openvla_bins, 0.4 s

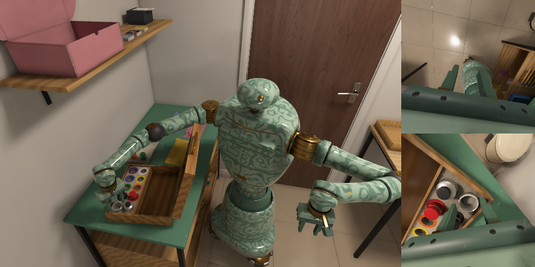R -385 322 1059, 2 79 61, -71 44 -55, 51. L 394 354 851, 2 80 60, -96 -15 23, 41. Base. Camera 1750, -2 -80 -60

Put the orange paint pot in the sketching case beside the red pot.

126 92 139 128 144 138 118 128 128 128 128 128 128 96 128 128 128
